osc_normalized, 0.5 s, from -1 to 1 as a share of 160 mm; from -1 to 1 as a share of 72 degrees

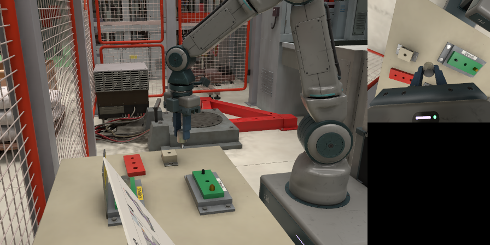R 392 -202 125, 0 0 -100, -51 86 0, 28. Base. Camera 565 740 483, -18 -93 -32, -98 19 -1

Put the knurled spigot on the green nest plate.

[-0.194, 0.670, 0.045, 0.004, -0.001, 0.467, 0.67, 0.000, 0.000, 0.000]
